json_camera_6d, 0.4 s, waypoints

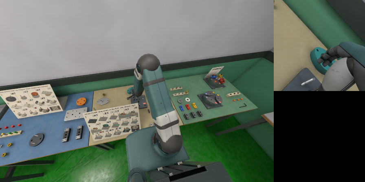R -47 57 956, -1 62 78, -33 -74 58, 76, tips 16 3 124, 21 91 126, 4 95 125. Base. Camera 900, 0 -60 -80
{"arm": {"position": [-0.047, 0.057, 0.956], "rotation": [-0.942, 0.255, -0.217, -0.335, -0.742, 0.581], "gripper": 0.076, "thumb": [0.016, 0.003, 0.124], "index": [0.021, 0.091, 0.126], "middle": [0.004, 0.095, 0.125]}, "base": [0.000, 0.000, 0.000]}

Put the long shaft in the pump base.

{"arm": {"position": [-0.143, 0.074, 0.921], "rotation": [-0.893, 0.316, -0.321, -0.449, -0.683, 0.576], "gripper": 0.043, "thumb": [0.015, 0.022, 0.124], "index": [0.021, 0.077, 0.126], "middle": [0.004, 0.077, 0.125]}, "base": [0.000, 0.000, 0.000]}
